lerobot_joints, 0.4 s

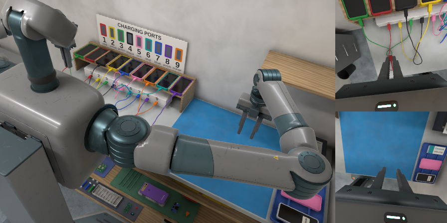R joints 91 77 -86 111 92 -95 34, 499 -491 1098, 0 0 -100, -1 -100 0, 39. L joints 79 70 -81 99 87 -89 26, 554 498 1026, -1 -1 -100, -3 -100 1, 11. Torso joints 807. Base. Camera -280 -501 1839, 66 31 -68, 47 -88 6
{"right_j1.pos": 91.3, "right_j2.pos": 77.1, "right_j3.pos": -85.9, "right_j4.pos": 110.6, "right_j5.pos": 92.0, "right_j6.pos": -94.7, "right_j7.pos": 34.2, "right_grip.pos": 31, "left_j1.pos": 78.8, "left_j2.pos": 70.4, "left_j3.pos": -81.0, "left_j4.pos": 98.9, "left_j5.pos": 87.0, "left_j6.pos": -89.2, "left_j7.pos": 26.5, "left_grip.pos": 8, "t1.pos": 807.3, "forward.pos": 0.0, "left.pos": 0.0, "turn_left.pos": 0.0}

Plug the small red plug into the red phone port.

{"right_j1.pos": 91.2, "right_j2.pos": 77.2, "right_j3.pos": -85.9, "right_j4.pos": 110.8, "right_j5.pos": 92.0, "right_j6.pos": -94.6, "right_j7.pos": 34.2, "right_grip.pos": 31, "left_j1.pos": 79.7, "left_j2.pos": 56.9, "left_j3.pos": -81.8, "left_j4.pos": 76.8, "left_j5.pos": 84.5, "left_j6.pos": -88.2, "left_j7.pos": 19.3, "left_grip.pos": 5, "t1.pos": 808.3, "forward.pos": 0.1, "left.pos": 0.0, "turn_left.pos": 0.0}
